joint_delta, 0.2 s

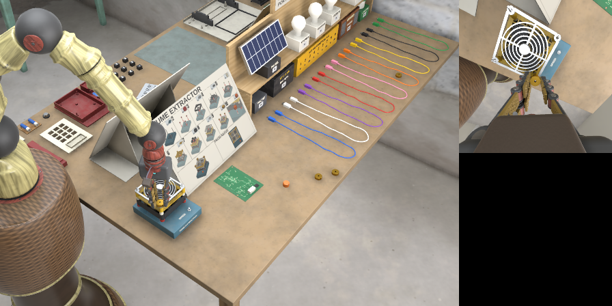R joints 58 5 41 105 0 30 -82, 269 -382 939, 0 0 -100, 41 -91 0, 22. Torso joints 274. Base. Camera -601 -1226 2323, 59 39 -70, 55 -83 0

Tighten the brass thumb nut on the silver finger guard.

R500501499499501502780491 B500500500
